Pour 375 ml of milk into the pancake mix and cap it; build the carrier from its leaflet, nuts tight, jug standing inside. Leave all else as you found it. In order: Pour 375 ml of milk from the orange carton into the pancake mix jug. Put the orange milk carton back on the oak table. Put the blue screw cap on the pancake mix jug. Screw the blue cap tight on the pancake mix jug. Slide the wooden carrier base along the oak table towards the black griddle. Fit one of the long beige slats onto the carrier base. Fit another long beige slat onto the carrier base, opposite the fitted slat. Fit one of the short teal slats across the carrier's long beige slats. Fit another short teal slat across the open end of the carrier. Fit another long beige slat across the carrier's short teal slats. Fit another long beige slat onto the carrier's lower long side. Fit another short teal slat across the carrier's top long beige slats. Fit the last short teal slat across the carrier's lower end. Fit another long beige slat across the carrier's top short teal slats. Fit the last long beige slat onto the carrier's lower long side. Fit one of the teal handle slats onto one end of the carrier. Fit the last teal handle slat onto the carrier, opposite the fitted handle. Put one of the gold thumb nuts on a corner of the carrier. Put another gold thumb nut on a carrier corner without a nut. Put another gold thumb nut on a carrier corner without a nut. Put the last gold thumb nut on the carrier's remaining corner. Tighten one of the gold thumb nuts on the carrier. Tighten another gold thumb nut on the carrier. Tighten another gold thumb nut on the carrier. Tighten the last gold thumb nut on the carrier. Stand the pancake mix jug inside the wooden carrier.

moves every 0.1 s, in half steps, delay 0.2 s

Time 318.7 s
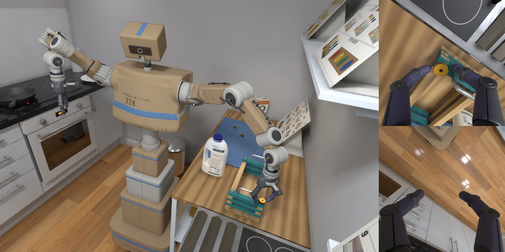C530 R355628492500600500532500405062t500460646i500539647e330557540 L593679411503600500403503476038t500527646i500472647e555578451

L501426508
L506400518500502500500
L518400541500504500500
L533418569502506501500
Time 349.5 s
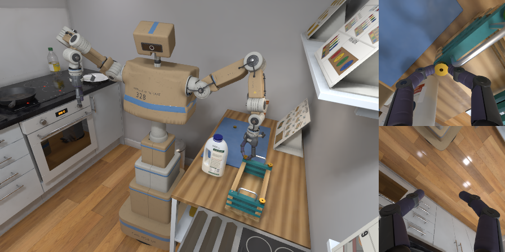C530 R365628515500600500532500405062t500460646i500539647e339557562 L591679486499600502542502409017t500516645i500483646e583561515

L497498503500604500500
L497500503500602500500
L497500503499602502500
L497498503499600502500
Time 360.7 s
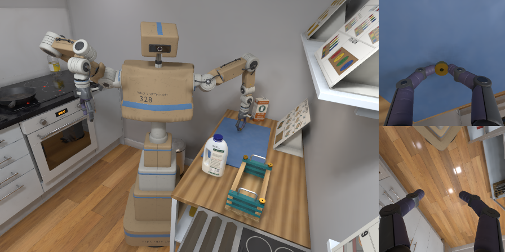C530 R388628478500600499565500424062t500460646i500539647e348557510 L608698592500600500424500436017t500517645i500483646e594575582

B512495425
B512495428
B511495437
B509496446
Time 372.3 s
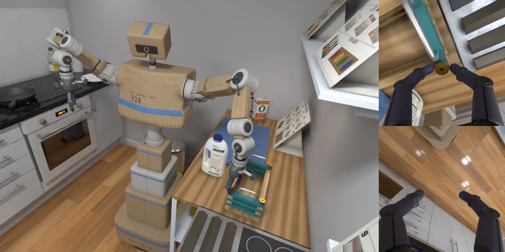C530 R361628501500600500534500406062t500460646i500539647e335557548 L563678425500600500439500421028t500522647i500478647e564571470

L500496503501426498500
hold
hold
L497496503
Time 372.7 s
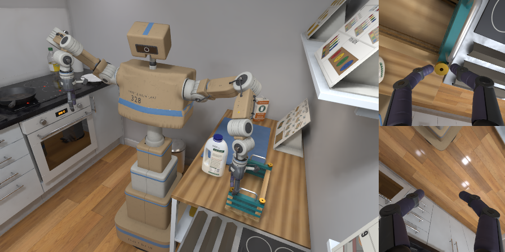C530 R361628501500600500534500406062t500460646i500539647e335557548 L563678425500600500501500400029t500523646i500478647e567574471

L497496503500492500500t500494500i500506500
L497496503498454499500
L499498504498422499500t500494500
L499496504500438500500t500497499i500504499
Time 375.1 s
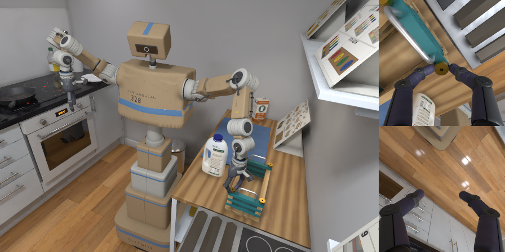C530 R361628501500600500534500406062t500460646i500539647e335557548 L563678425500600499424500435026t500521646i500479647e563570470

L499498504500386500500
L497498503500426500500
L499496502500468500500
L499496502
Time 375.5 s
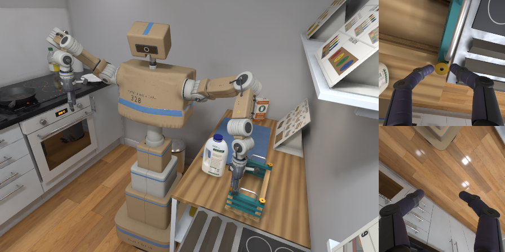C530 R361628501500600500534500406062t500460646i500539647e335557548 L563678425500600499495499400028t500522646i500478647e568574471

hold
hold
hold
L502498504
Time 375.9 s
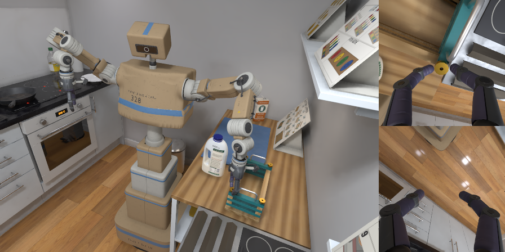C530 R361628501500600500534500406062t500460646i500539647e335557548 L563678425500600499502499400028t500523646i500478647e568575471

hold
hold
hold
L497496503500472500500t500494500i500505500
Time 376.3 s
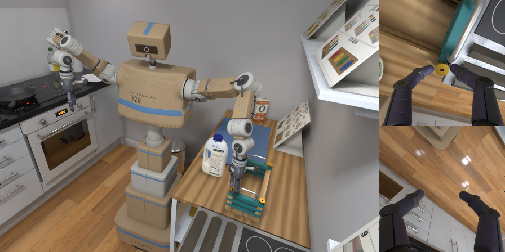C530 R361628501500600500534500406062t500460646i500539647e335557548 L563679425500600499502499400028t500523646i500478647e568575471

L497496503500448500500
L499496504500460500500t500494500i500505500
L499496504500492500500t500500499i500502500
L499498504500542500500t500494497i500507497
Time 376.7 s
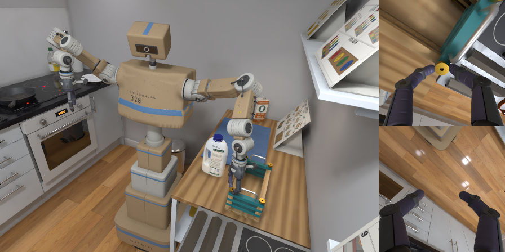C530 R361628501500600500534500406062t500460646i500539647e335557548 L563678425500600499524499403022t500519647i500481647e569575472

L500498503500584500500t500489496i500514495
L499496502500606500500t500485495i500518493
L497494503500612500500
L499496504500614500500
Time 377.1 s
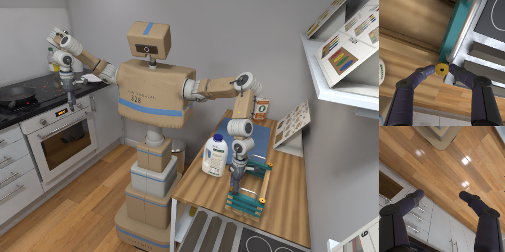C530 R361628501500600500534500406062t500460646i500539647e335557548 L563679425500600500488500401019t500518646i500482646e568574471

L499496504500610500500
L499494504500610500500
L499496504500604500500
L499496504500566500500
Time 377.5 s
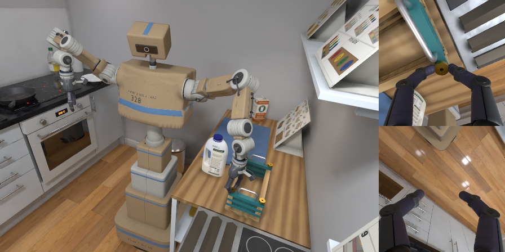C530 R361628501500600500534500406062t500460646i500539647e335557548 L563679425500600500420500440019t500518646i500482646e564571470

L500494503500528500500
hold
hold
L499496504498498499500t500490497i500514495
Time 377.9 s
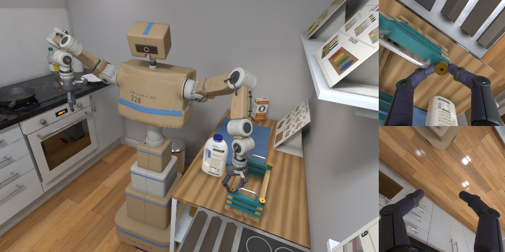C530 R361628501500600500534500406062t500460646i500539647e335557548 L563679425500600501403500476019t500518646i500482647e560569469

L500496503498490499500t500497499i500505499
L500496503500448500500t500501500i500499500
L500496503500404500500t500503500i500497500
L500496503500380500500t500504500i500495500
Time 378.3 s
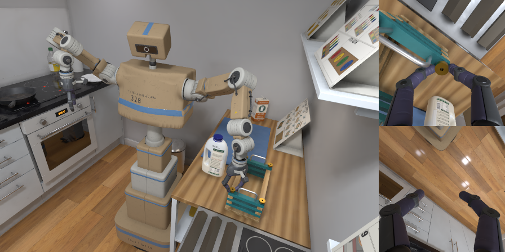C530 R361628501500600500534500406062t500460646i500539647e335557548 L563679425500600500405500470020t500519647i500482647e561569469

L499496502498378499500i500496500
L499496502498378499500i500498500
L497496503500386500500
L500498503500424500500
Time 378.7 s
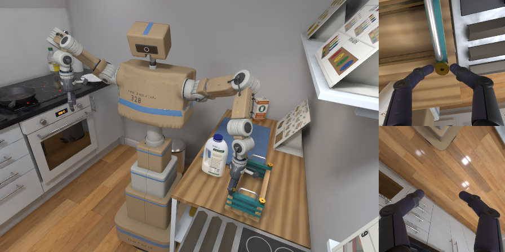C530 R361628501500600500534500406062t500460646i500539647e335557548 L563678425500600500458500409029t500523647i500478647e565572470

hold
hold
L497496503
L497496503500494500500t500494500i500506500
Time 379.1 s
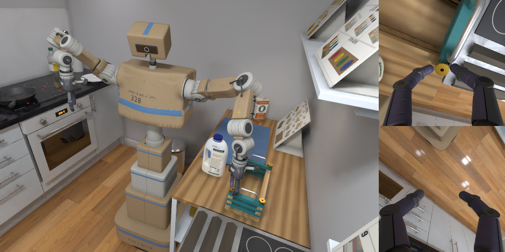C530 R361628501500600500534500406062t500460646i500539647e335557548 L563679425500600500502500400029t500523647i500477647e568574471

L497496503500466500500
L499496502500440500500t500493500
L500496503500452500500t500496499i500504499
L499496504500488500500t500492496i500510496
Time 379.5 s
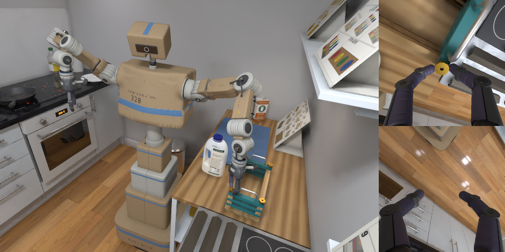C530 R361628501500600500534500406062t500460646i500539647e335557548 L563678425500600500517500401023t500520647i500481647e568575471

L499496504500542500500t500488495i500517493
L499496504500588500500t500487494i500518492
L499494504500610500500t500486495i500518493
L497494503500616500500
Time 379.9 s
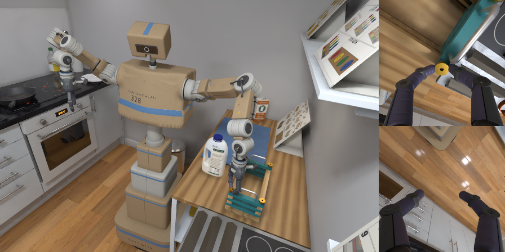C530 R361628501500600500534500406062t500460646i500539647e335557548 L563679425500600500512500401020t500518646i500482646e569575471

L499496504500616500500e482488493
L499494504500614500500
L500494503500614500500
L500494503500608500500
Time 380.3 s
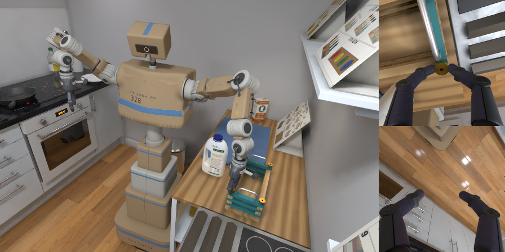C530 R361628501500600500534500406062t500460646i500539647e335557548 L563679425500600500435500424019t500518646i500482646e565572470

L500494503499570502500
hold
L500496503500504500500
hold
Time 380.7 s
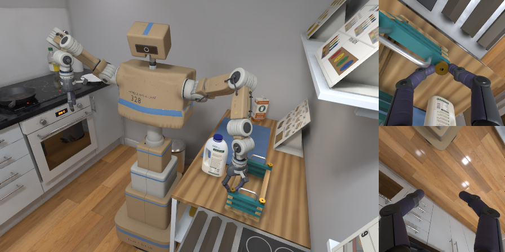C530 R361628501500600500534500406062t500460646i500539647e335557548 L563679425500600500403500475019t500518646i500482646e561569469

hold
L499494502t500490496i500513495
L499494502498490499500t500497499i500505499
L499494502498450499500t500501500i500499500
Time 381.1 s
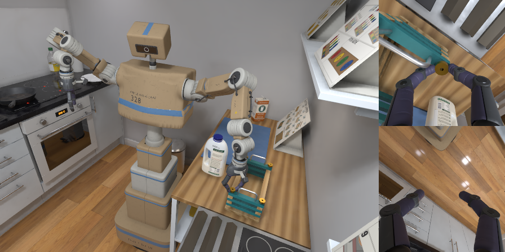C530 R361628501500600500534500406062t500460646i500539647e335557548 L563679425500600500403500475019t500518646i500482646e561569469

L499494502499406502500t500503500i500497500
L499496502499380502500t500504500i500496500
L499498504500376500500
L499498504501376498500
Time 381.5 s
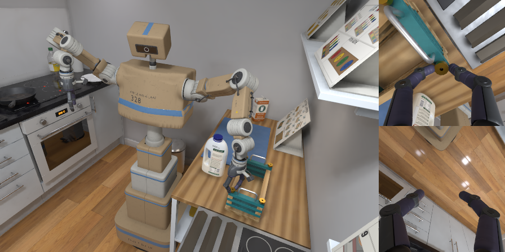C530 R361628501500600500534500406062t500460646i500539647e335557548 L563678425500600500423500436024t500520646i500480647e563570470

L499496504500384500500t500501500
L499496502500422500500
hold
hold
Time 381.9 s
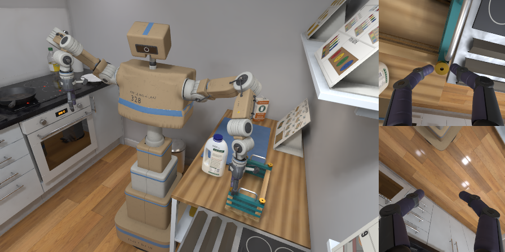C530 R361628501500600500534500406062t500460646i500539647e335557548 L563678425500600500495500400029t500523647i500478647e568574471

hold
L499498504500462500500t500494500i500506500
L499498504500430500500
L500496503500444500500t500494500
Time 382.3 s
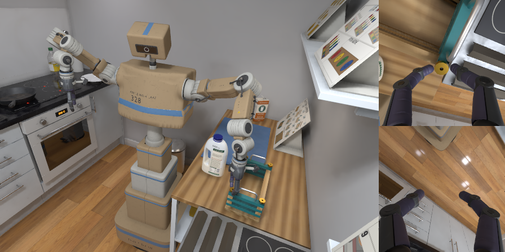C530 R361628501500600500534500406062t500460646i500539647e335557548 L563678425500600500504500400029t500523647i500478647e568575471

L500496503500486500500t500499499
L499496504500544500500t500494497i500508497
L497496503498590499500t500489496i500515494
L499496502498614499500t500485495i500519492
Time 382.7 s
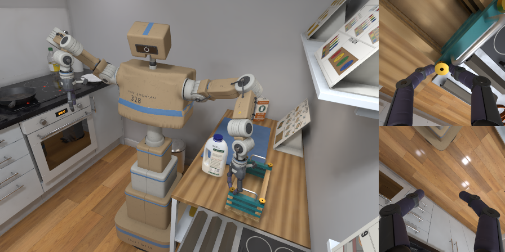C530 R361628501500600500534500406062t500460646i500539647e335557548 L563679425500600500530500405022t500520647i500481647e570576472

L499496502500616500500t500486495
L499496504500618500500
L499496504500618500500
L499494504500618500500
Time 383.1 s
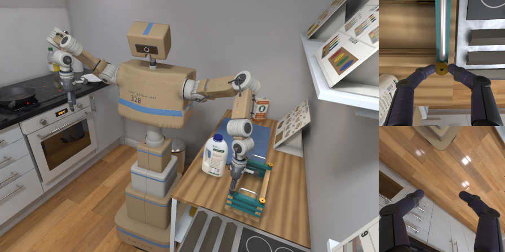C530 R361628501500600500534500406062t500460646i500539647e335557548 L563679425500600500454500411019t500518646i500482647e566573470

L500496503500610500500
L500496503500572500500
L499494504500530500500
hold
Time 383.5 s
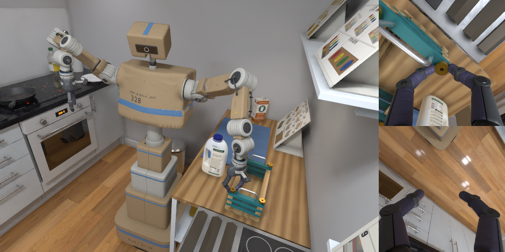C530 R361628501500600500534500406062t500460646i500539647e335557548 L563679425500600500405500470019t500518646i500482647e561569469

hold
L499496502499498502500t500490497i500514495
L499496502499488502500t500497499i500505499
L499496502500448500500t500501500i500499500
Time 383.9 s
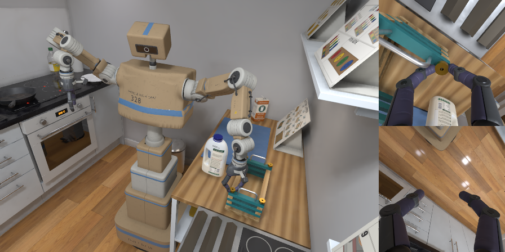C530 R361628501500600500534500406062t500460646i500539647e335557549 L563679425500600500403500476019t500518646i500482647e561569469

L499496502500406500500t500503500i500497500
L500496503500384500500t500505500i500496500
L500496503498376499500
L500496503501376498500
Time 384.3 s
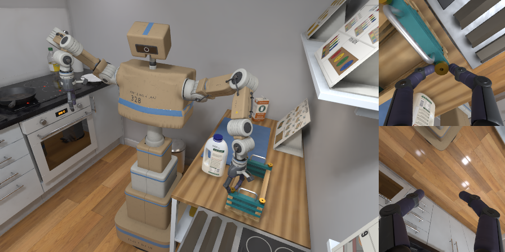C530 R361628501500600500534500406062t500460646i500539647e335557548 L563679425500600500424500436024t500520647i500480647e563570469

L497496503500382500500
L497498503500424500500
L497498503500472500500
L500496503i500500499
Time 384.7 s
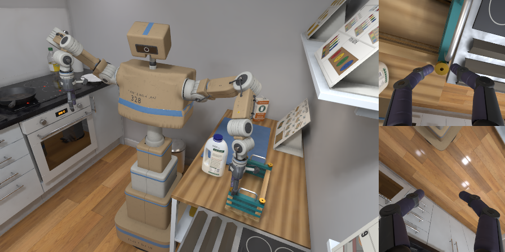C530 R361628501500600500534500406062t500460646i500539647e335557548 L563678425500600500496500400030t500524647i500477647e567574471

hold
L500496503500494500500t500494500i500506500
L499496502500462500500i500505500
L497498503500432500500t500494499
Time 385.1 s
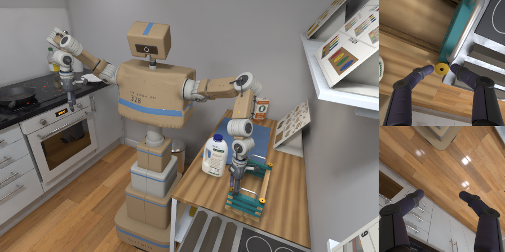C530 R361628501500600500534500406062t500460646i500539647e335557548 L563678425500600500501500400029t500524647i500478646e568575471

L499498504500446500500t500497499i500504499
L500496503501486498500t500493497i500510496
L500496503498544499500t500489496i500516494
L500496503498590499500t500487495i500518493
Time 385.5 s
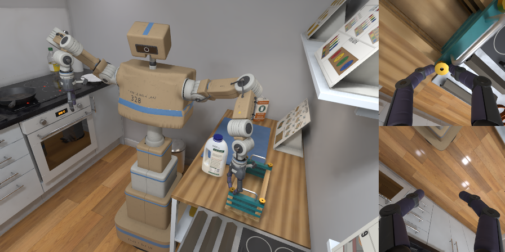C530 R361628501500600500534500406062t500460646i500539647e335557548 L563679425500600500534500406022t500519646i500481647e569576472

L500496503500612500500
L500496503500618500500
L500494503500618500500e484486494
L500494503500618500500
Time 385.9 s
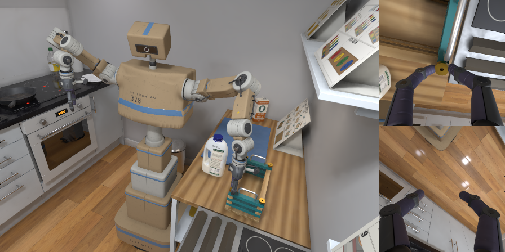C530 R361628501500600500534500406062t500460646i500539647e335557548 L563679425500600500473500404019t500518646i500482646e567574471

L500496503500616500500
L500496503500610500500
L500494503499570502500
L500494503499530502500
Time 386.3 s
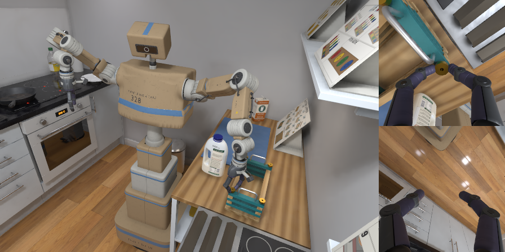C530 R361628501500600500534500406062t500460646i500539647e335557548 L563679425500600500411500455019t500518646i500482646e563571469

hold
hold
L499496502498498499500t500491496i500513495
L499496502500488497500t500497499i500505499
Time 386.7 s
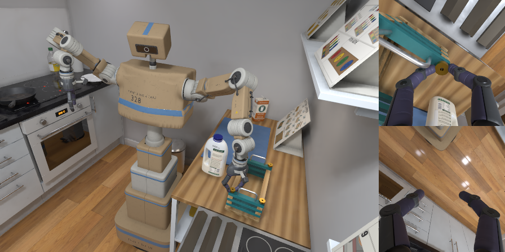C530 R361628501500600500534500406062t500460646i500539647e335557548 L563679425499600500403499476019t500518646i500483646e562569469

L499496502500448500500t500501500i500499500
L499496502500406500500t500503500i500497500
L500496503500384500500t500504500i500496500
L499496504500376500500t500503500
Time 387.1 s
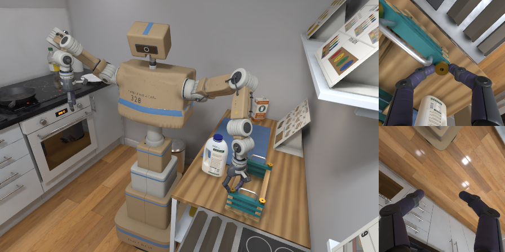C530 R361628501500600500534500406062t500460646i500539647e335557548 L563679425500600500412500453022t500519646i500481647e562570469

L497496503500376500500
L499496502500386500500
L500498503500424500500
L499498504500470500500
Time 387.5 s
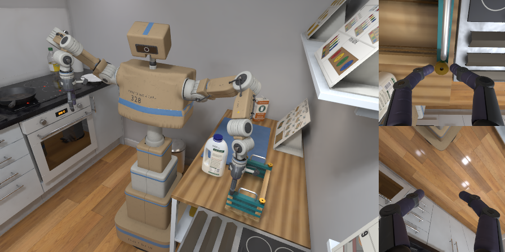C530 R361628501500600500534500406062t500460646i500539647e335557548 L563678425500600500479500402028t500523646i500478647e567573471

hold
hold
L499496502500462500500t500495500i500505500
L499496502500430500500
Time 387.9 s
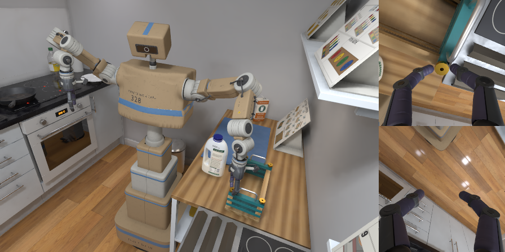C530 R361628501500600500534500406062t500460646i500539647e335557548 L563679425500600500502500400028t500523646i500478647e568575471

L499496502500444500500t500495500i500505500
L500496503500488500500t500499499i500502499
L499496504500544500500t500495498i500508497
L499496504500590500500t500491496i500515494
